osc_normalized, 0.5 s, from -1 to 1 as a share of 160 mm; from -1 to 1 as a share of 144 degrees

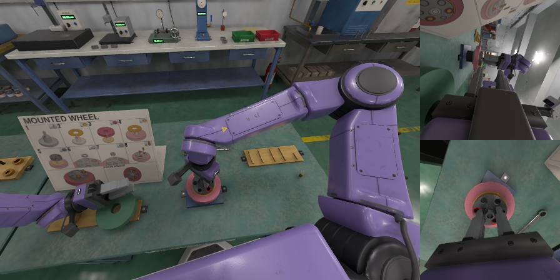R 336 -49 114, 0 0 -100, 79 61 0, 28. L 371 195 127, 10 -100 0, 0 0 100, 32. Base. Head -14 50. Camera 124 -19 584, 62 -16 -77, -25 -97 0

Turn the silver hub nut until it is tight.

[-0.002, 0.002, 0.002, -0.001, 0.001, 0.387, 0.40, 0.000, 0.000, 0.000, 0.000, 0.000, 0.000, 0.32, 0.000, 0.000, 0.000, 0.000, 0.000]
